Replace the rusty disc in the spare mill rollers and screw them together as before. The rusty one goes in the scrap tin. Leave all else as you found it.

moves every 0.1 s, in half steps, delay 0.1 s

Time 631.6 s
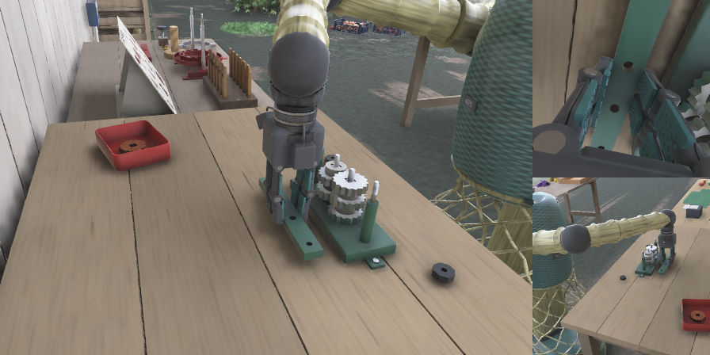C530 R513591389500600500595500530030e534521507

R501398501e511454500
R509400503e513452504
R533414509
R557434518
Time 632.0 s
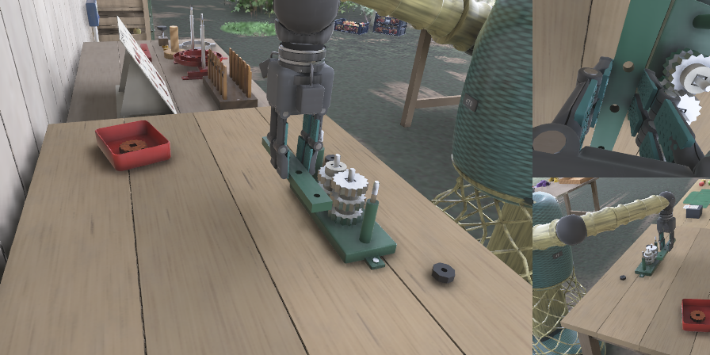C530 R514570389500600500595500530030e536511508

R580462526e504468534
R586484529e500482535
R570504525500498497500
R549512516
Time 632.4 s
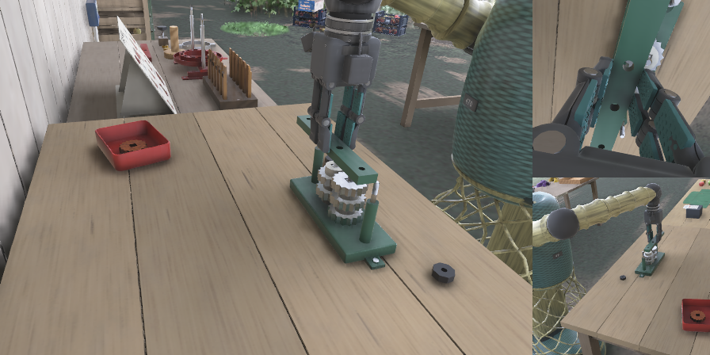C530 R531563394499600500595501530030e537503514

R526510508
hold
hold
hold
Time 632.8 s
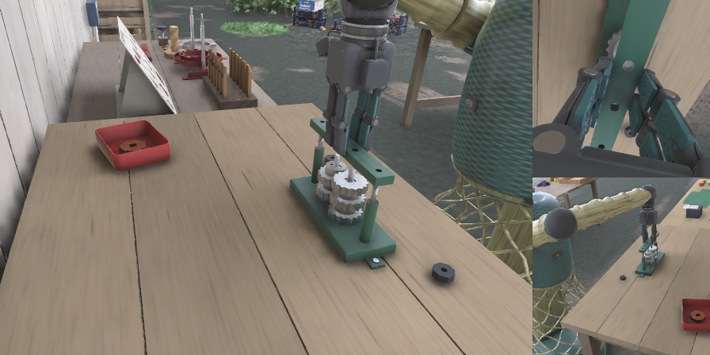C530 R535565396500600500595500531030e537502517

R504502498
R504508498501502501500
R503518500
R503524500500500500500e494514500
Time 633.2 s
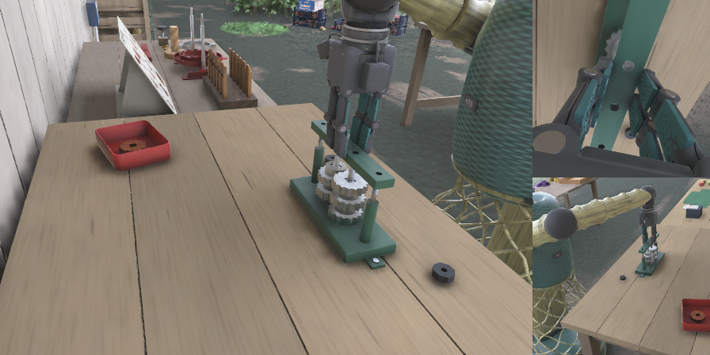C530 R536566396500600501595500530030e537502516

R503528500e493520502
R500528500e494518500
R503526500e494514500
R503526500e494514500
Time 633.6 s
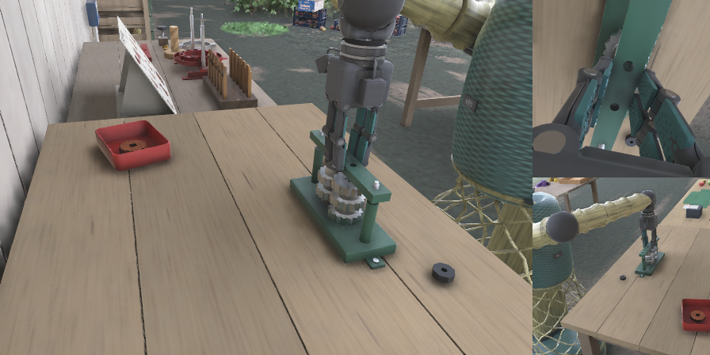C530 R536572396499600501595500530030e536505516

R503520500
hold
hold
R501510501
R501506501496500496500
